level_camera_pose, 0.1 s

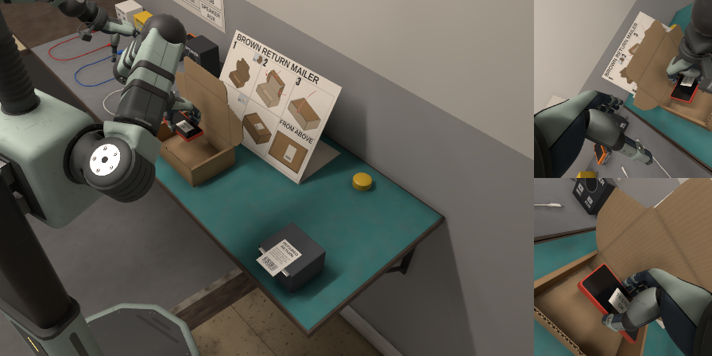R -242 894 1091, -1 100 -1, 73 1 68, 54, tips 13 9 104, 17 77 107, 3 75 105, -11 75 102. L -378 729 1198, 9 100 4, -92 10 -39, 81, tips 13 10 103, 18 -89 104, 3 -89 105, -11 -90 102. Base. Camera 1868, 0 72 70, 100 -1 0
R440724523499600499573501568054t500500500i500500500m500500500r500500500 L405682550509600504408510461081t500500500i500500500m500500500r500500500 B500500500

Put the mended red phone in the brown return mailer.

R440733524499600499573501569040t498516498i500498501m501488499r500496500 L406682549509600504408510461081
